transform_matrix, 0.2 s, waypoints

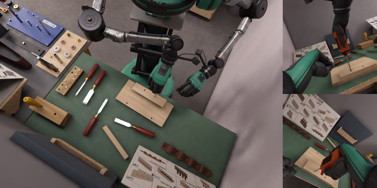R 410 101 1008, 11 0 -99, 96 -26 10, 36, tips 12 16 124, 19 66 125, 5 67 125, -13 64 122, -28 61 109. L 370 202 945, 45 -56 -69, -74 20 -64, 0, tips 13 -49 121, 22 -49 125, 3 -49 124, -13 -51 122, -28 -53 110. Base. Camera 714 62 1732, -33 -5 -94, -25 97 4
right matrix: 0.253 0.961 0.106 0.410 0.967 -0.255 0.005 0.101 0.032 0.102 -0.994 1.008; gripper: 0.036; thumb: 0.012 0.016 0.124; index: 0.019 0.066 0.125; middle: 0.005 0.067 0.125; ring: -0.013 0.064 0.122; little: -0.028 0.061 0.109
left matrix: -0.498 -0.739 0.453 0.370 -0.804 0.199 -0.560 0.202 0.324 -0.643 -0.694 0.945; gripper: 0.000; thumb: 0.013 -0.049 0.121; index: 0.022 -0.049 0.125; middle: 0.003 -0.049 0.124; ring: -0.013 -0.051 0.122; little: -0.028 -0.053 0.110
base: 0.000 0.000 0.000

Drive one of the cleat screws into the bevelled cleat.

right matrix: 0.259 0.961 0.097 0.410 0.966 -0.260 -0.003 0.100 0.022 0.094 -0.995 0.990; gripper: 0.021; thumb: 0.019 0.057 0.110; index: 0.020 0.041 0.116; middle: 0.005 0.054 0.120; ring: -0.012 0.058 0.120
left matrix: -0.497 -0.741 0.451 0.372 -0.804 0.199 -0.560 0.203 0.326 -0.642 -0.694 0.945; thumb: 0.021 -0.080 0.101; index: 0.018 -0.028 0.113; middle: 0.005 -0.039 0.119; ring: -0.013 -0.052 0.122; little: -0.027 -0.053 0.110
